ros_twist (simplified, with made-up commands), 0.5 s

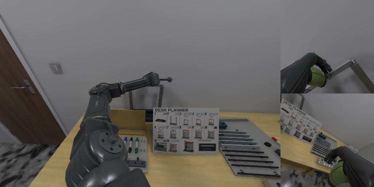R 501 -175 425, 0 0 -100, 70 71 0, 36, tips 15 21 124, 24 72 125, 6 73 125, -10 40 66, -22 39 60. L 494 662 327, 25 43 -87, -42 -76 -49, 0, tips 15 -41 123, 24 -53 125, 6 -54 124, -10 -43 56, -22 -42 51. Base. Head 61 31. Camera 66 79 678, 41 75 -52, 87 -48 0

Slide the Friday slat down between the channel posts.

right_twist: {linear: {x: 0.001, y: 0.001, z: 0.000}, angular: {x: 0.00, y: 0.00, z: 0.00}}
right_gripper: {position: 0.036}
right_thumb: {thumb_x: 0.000, thumb_y: 0.000, thumb_z: 0.000}
right_index: {index_x: 0.000, index_y: 0.000, index_z: 0.000}
right_middle: {middle_x: 0.000, middle_y: 0.000, middle_z: 0.000}
right_ring: {ring_x: 0.000, ring_y: 0.000, ring_z: 0.000}
right_little: {little_x: 0.000, little_y: 0.000, little_z: 0.000}
left_twist: {linear: {x: 0.008, y: 0.012, z: -0.003}, angular: {x: -0.44, y: 0.24, z: 0.00}}
left_gripper: {position: 0.000}
left_thumb: {thumb_x: 0.000, thumb_y: 0.000, thumb_z: 0.000}
left_index: {index_x: 0.000, index_y: 0.000, index_z: 0.000}
left_middle: {middle_x: 0.000, middle_y: 0.000, middle_z: 0.000}
left_ring: {ring_x: 0.000, ring_y: 0.000, ring_z: 0.000}
left_little: {little_x: 0.000, little_y: 0.000, little_z: 0.000}
cmd_vel: {linear: {x: 0.000, y: 0.000}, angular: {z: 0.000}}
head: {pan: 0.00, tilt: 0.00}
